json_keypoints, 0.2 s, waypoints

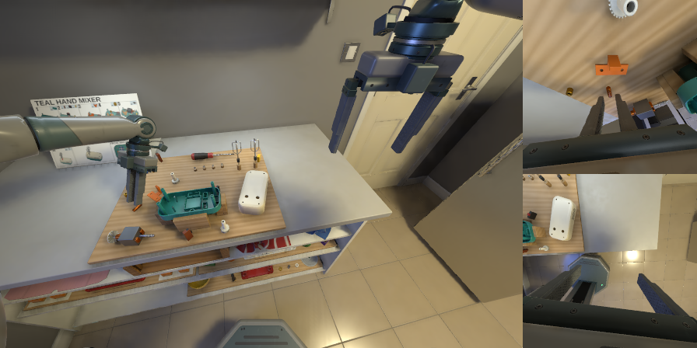R 452 -224 1193, 0 0 -100, 0 -100 0, 128. L 524 452 913, -53 21 -82, -39 -92 1, 25. Base. Camera 139 0 1407, 73 0 -69, 0 -100 0
{"right": {"points": [452.8, -224.0, 1313.2, 452.5, -150.2, 1193.0, 452.4, -298.2, 1193.3]}, "left": {"points": [587.3, 426.8, 1012.0, 515.3, 430.9, 913.5, 532.8, 472.6, 912.8]}, "base": [0.0, 0.0, 0.000]}

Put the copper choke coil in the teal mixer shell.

{"right": {"points": [452.2, -224.0, 1313.4, 452.1, -150.1, 1193.4, 451.9, -298.1, 1193.5]}, "left": {"points": [605.4, 418.3, 986.1, 518.6, 428.3, 900.7, 535.3, 470.3, 900.6]}, "base": [-0.1, 0.0, 0.000]}
